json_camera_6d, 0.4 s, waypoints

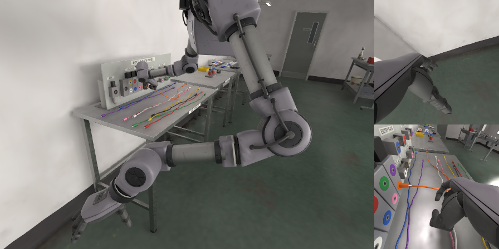R -287 -262 1456, -37 66 65, 76 -19 62, 11, tips 16 28 108, 23 65 110, 5 43 74, -11 40 66, -27 37 59. L -216 264 520, -6 89 44, 100 2 8, 96, tips 15 12 123, 26 -105 124, 5 -106 125, -16 -106 122, -40 -102 103. Base. Camera 542, 5 -89 -45
{"right": {"position": [-0.287, -0.262, 1.456], "rotation": [-0.533, -0.726, 0.435, 0.762, -0.189, 0.619], "gripper": 0.011, "thumb": [0.016, 0.028, 0.108], "index": [0.023, 0.065, 0.110], "middle": [0.005, 0.043, 0.074], "ring": [-0.011, 0.040, 0.066], "little": [-0.027, 0.037, 0.059]}, "left": {"position": [-0.216, 0.264, 0.520], "rotation": [-0.064, -0.447, 0.892, 0.996, 0.021, 0.082], "gripper": 0.096, "thumb": [0.015, 0.012, 0.123], "index": [0.026, -0.105, 0.124], "middle": [0.005, -0.106, 0.125], "ring": [-0.016, -0.106, 0.122], "little": [-0.040, -0.102, 0.103]}, "base": [0.000, 0.000, 0.000]}

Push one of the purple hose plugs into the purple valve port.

{"right": {"position": [-0.358, -0.203, 1.372], "rotation": [-0.813, -0.572, 0.109, 0.360, -0.346, 0.867], "gripper": 0.010, "thumb": [0.016, 0.028, 0.108], "index": [0.023, 0.065, 0.110], "middle": [0.005, 0.043, 0.074], "ring": [-0.012, 0.040, 0.066], "little": [-0.027, 0.037, 0.060]}, "left": {"position": [-0.216, 0.264, 0.519], "rotation": [-0.064, -0.448, 0.892, 0.996, 0.021, 0.082], "gripper": 0.096, "thumb": [0.015, 0.012, 0.123], "index": [0.026, -0.105, 0.124], "middle": [0.005, -0.106, 0.125], "ring": [-0.016, -0.106, 0.122], "little": [-0.040, -0.102, 0.103]}, "base": [0.000, 0.000, 0.000]}
